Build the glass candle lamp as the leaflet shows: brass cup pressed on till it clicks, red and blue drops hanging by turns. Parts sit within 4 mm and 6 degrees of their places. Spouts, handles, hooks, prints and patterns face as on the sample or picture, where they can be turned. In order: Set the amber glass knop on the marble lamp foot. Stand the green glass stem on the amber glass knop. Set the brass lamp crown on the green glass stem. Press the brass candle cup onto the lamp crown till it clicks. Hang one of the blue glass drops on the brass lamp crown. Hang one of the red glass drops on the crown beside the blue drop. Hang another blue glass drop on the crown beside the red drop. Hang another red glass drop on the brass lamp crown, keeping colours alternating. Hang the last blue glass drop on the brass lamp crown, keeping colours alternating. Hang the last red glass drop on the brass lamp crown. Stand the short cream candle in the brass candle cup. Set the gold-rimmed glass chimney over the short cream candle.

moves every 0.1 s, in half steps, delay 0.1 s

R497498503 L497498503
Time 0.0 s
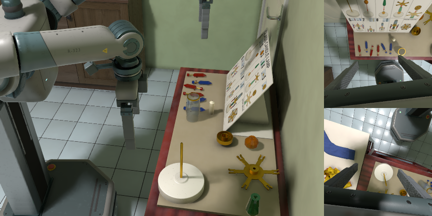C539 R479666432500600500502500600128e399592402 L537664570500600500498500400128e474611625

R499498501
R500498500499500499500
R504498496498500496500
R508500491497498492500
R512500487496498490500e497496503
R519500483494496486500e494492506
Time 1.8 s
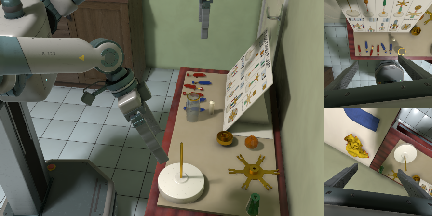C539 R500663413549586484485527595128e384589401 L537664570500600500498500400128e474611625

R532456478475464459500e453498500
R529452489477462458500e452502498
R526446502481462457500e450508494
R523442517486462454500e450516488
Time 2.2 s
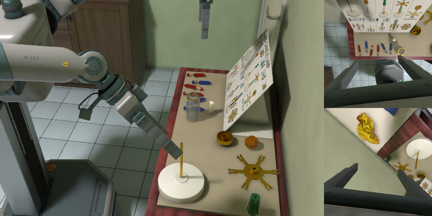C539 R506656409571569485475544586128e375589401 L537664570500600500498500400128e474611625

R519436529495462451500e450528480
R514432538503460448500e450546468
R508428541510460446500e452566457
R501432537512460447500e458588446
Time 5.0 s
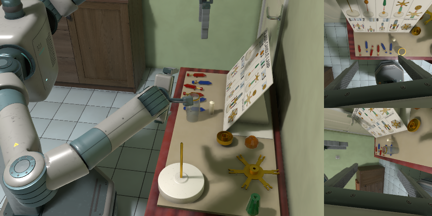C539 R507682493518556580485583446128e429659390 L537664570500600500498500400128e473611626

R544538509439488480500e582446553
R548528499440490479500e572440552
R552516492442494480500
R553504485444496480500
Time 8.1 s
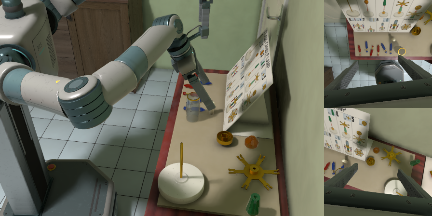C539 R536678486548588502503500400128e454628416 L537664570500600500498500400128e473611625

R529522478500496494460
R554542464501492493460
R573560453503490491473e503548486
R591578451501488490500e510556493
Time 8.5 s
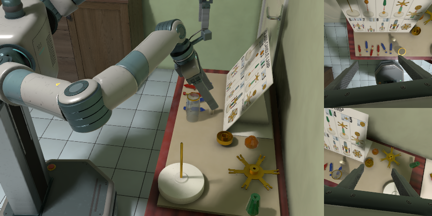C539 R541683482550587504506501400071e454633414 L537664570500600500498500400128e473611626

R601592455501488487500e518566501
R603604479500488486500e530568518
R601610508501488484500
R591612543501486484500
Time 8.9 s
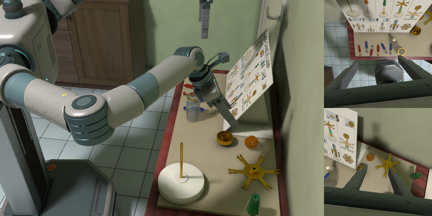C539 R558698476554584508513501401068e458643415 L537664570500600500498500400128e473611626

R579610568501486484500
R562602577500488486500
R548592571501490487500
R534576554501492490500
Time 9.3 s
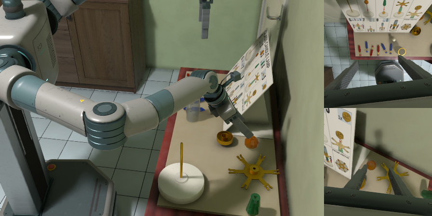C539 R571716485560579512520500402068e465655424 L537664570500600500498500400128e473611625

R523558536503494491500
R515536520
hold
hold
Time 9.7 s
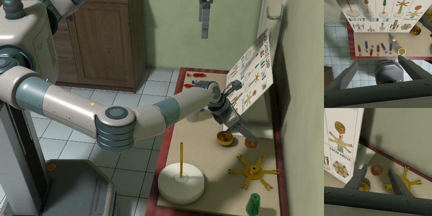C539 R575726491562577515523500403068e468660427 L537664570500600500498500400128e473611625

R497498503499500499500
hold
hold
hold
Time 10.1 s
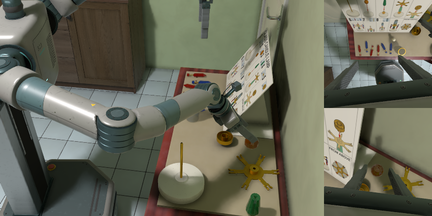C539 R575726491563576515523500403068e468660427 L537664570500600500498500400128e473611625

R504518501e510510515
R513538504e513518524
R520558505
R521566507
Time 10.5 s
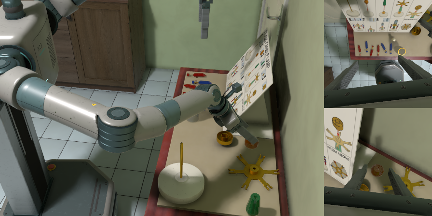C539 R577730491563577515523500403068e469662430 L537664570500600500498500400128e473610625

R517560505
R513544504
R507524504
hold
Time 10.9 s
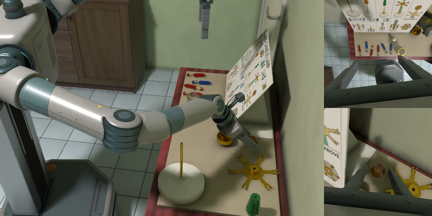C539 R580739492563577515523500403068e470668433 L537664570500600500498500400128e473610626

hold
hold
hold
R497498500500500500496
hold
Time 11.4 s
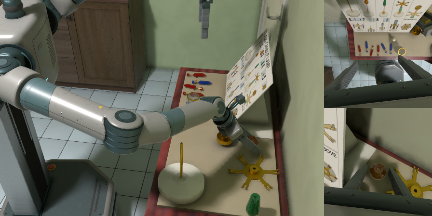C539 R580740492563576515523500403068e471668434 L537664570500600500498500400128e473610626

R497498500500500500496
hold
R499496501500500500496
hold
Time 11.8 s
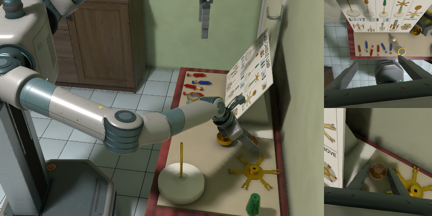C539 R580740492563577515523500403056e471668433 L537664570500600500498500400128e473610626

R499496501500500500496
hold
R497498500500500500496
hold
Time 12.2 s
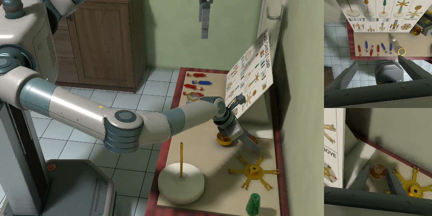C539 R580740492563577515523500403050e471668434 L537664570500600500498500400128e473610626

R496498502500500500496
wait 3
R497474500
R496448499
R491412489501496499500
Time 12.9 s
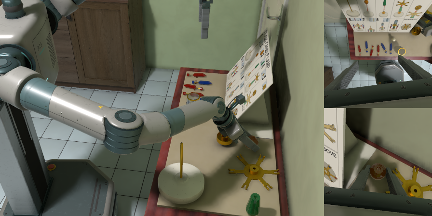C539 R580739492562577515523500403050e470667433 L537664570500600500498500400128e473610626

R480386475500494500500
R469370454500492500500e471434447 Le503506494
R459364441500492500500e462432439
R450368430500490500500e449434429
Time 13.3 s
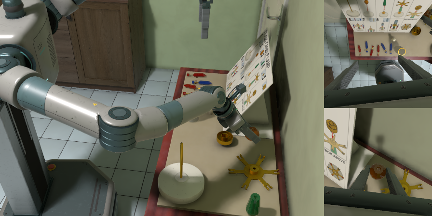C539 R577722487562577517526500404050e466657425 L537664570500600500498500400128e473610626

R443372423500490500500e439440425
R436378419500490500500e432448424
R429384415500490500500e426454424
R420392413500490500500
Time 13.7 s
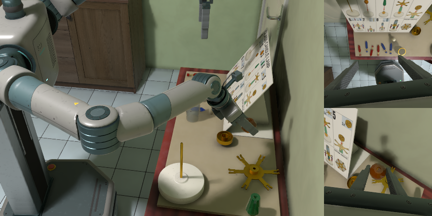C539 R569702474561577520531500405050e455647411 L537664570500600500498500400128e473611625

R409404410500490500500
R396422412500490500500
R384440413500490500500
R371458421500490500500
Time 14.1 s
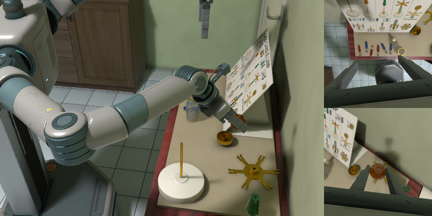C539 R554687459560577523537500407050e438644397 L537664570500600500498500400128e473611626

R361474431500490500500
R353484442500490500500e370514431
R349490452500490500500
R352496463500490500500
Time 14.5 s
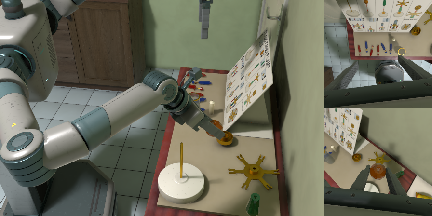C539 R532683448559576526541499409050e417646385 L537664570500600500498500400128e473611626

R362500473501490501500
R384504485501492501500
R408506495500494503500
R445510505499494501500
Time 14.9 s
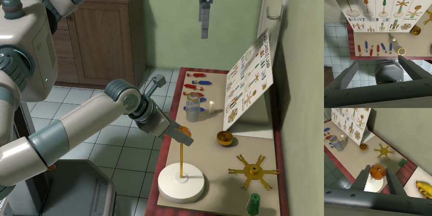C539 R510684443558576529546500411050e399650379 L537664570500600500498500400128e473611626

R476512513
R493510513500496500500
R499504510
hold
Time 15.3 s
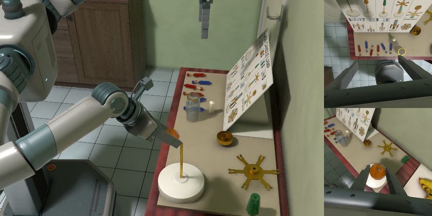C539 R506686444556577530548500412050e398651379 L537664570500600500498500400128e473611626

hold
hold
hold
R517498514
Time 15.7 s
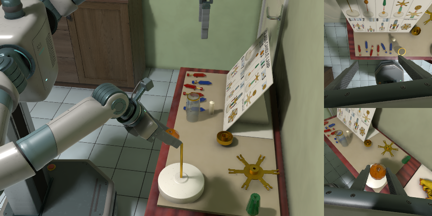C539 R506686445556577531548500412050e398651379 L537664570500600500498500400128e473611626

R534500525
R542508529
R537514525
R523518517
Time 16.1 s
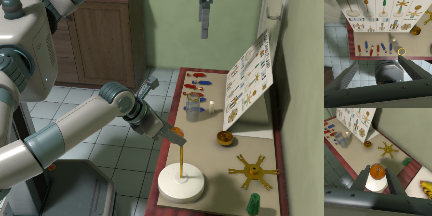C539 R511688448556577531548500413050e405650381 L537664570500600500498500400128e473611626

R509518508
R500518503
R497518503
hold
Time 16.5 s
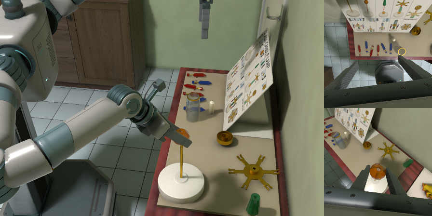C539 R514691449556577531548500412050e406651381 L537664570500600500498500400128e473611626

hold
hold
hold
hold
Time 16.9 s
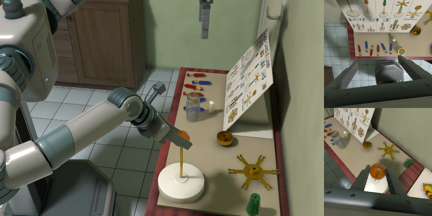C539 R514693449557576531548500412050e406651381 L537664570500600500498500400128e473611626

R494518500
R494540500
R496566502e500510500
R494578503
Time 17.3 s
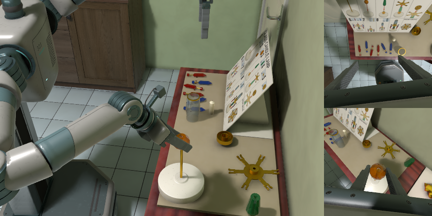C539 R514698449557576531548500412050e405653381 L537664570500600500498500400128e473611626

R494586503
R494588503
R494590503
R496588502
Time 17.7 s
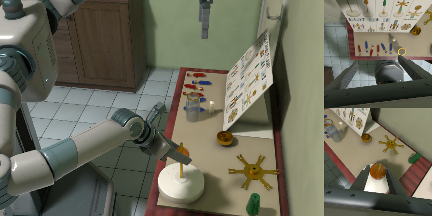C539 R514713449557576531548500412050e405656381 L537664570500600500498500400128e473611625

R496584502
R496576502
R496560502
R496542502
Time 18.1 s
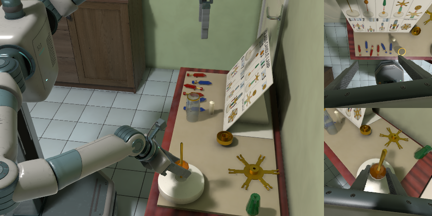C539 R514727449556577531548500412050e407659381 L537664570500600500498500400128e473611625

R496522502
hold
hold
hold
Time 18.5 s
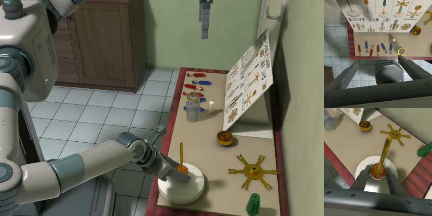C539 R514730449557577531548500412050e407660381 L537664570500600500498500400128e473611625

R497496503
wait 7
R499498501500500500515
hold
hold
hold
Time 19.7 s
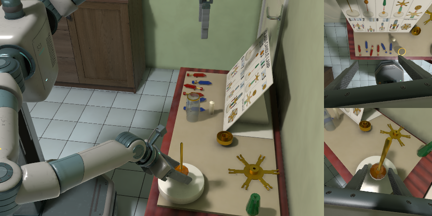C539 R514730449556577531548500412065e407660381 L537664570500600500498500400128e473611625

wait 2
R477488492500500500497
R459476482
R444464469
R443456459
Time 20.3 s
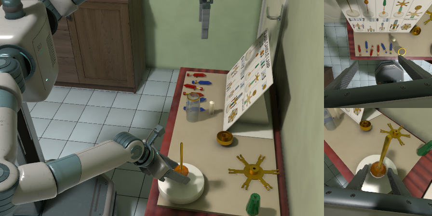C539 R511728447556577531548500412062e401660380 L537664570500600500498500400128e473611625

R466450440
R498446421
R539444404
R570444395
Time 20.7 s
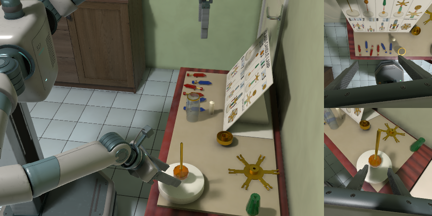C539 R506720436557576531548500412062e392658378 L537664570500600500498500400128e473611625

R595450398
R613456403
R627466417e604488525 Le504504493
R637476435
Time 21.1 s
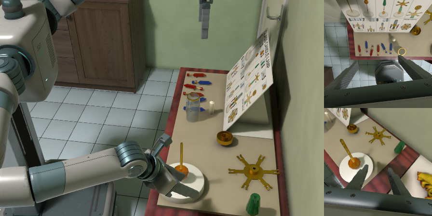C539 R522713420556577532549501413062e403657380 L537664570500600500498500400128e473611625

R646486463
R647496488
R636510511
R615524525
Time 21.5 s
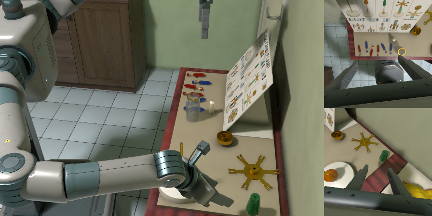C539 R546711413556577532549501413062e425657388 L537664570500600500498500400128e473611626

R583534527
R553538523
R526528514
R510514507
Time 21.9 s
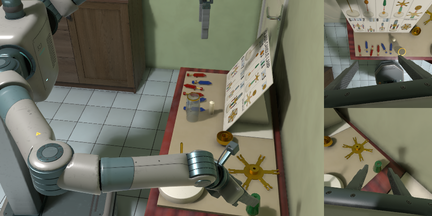C539 R559717417556577532549501413062e436659395 L537664570500600500498500400128e473611626

hold
hold
hold
hold
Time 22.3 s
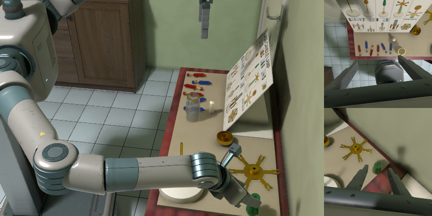C539 R560718417556577531548500412062e437660395 L537664570500600500498500400128e473611626

R504518507
R512542511
R519566515e532528525
R524576515
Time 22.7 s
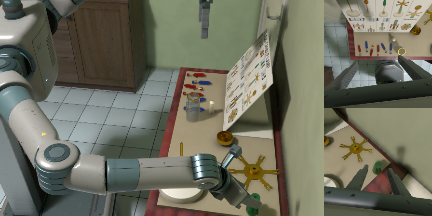C539 R562722418556577531548500412062e439662397 L537664570500600500498500400128e473611626

R524582518
R523576517
R519564515
R514548511
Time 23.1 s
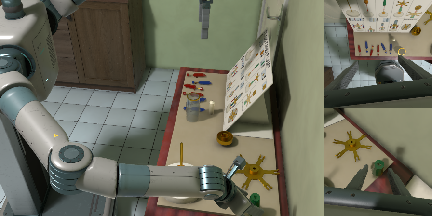C539 R566736420556577531548500413062e444668401 L537664570500600500498500400128e473611626

R509526508
hold
hold
hold
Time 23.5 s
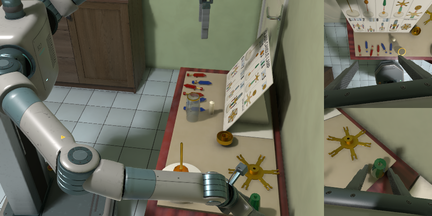C539 R568741421556577531548500412062e446671403 L537664570500600500498500400128e473611626

R497498503500500500495
hold
R497498503500500500495
hold
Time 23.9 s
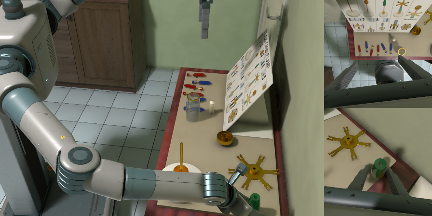C539 R568741421556577531548500412052e446671403 L537664570500600500498500400128e473611626

R496496502500500500495
hold
R497496500500500500495
R499496501
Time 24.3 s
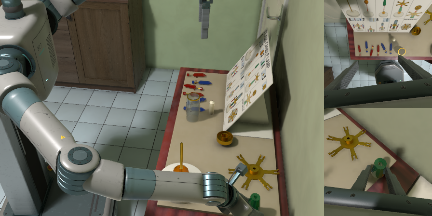C539 R567741421556577531548500412044e446671403 L537664570500600500498500400128e473611626

R497496503500500500495
R497496503
R497496503499500499495
hold
hold
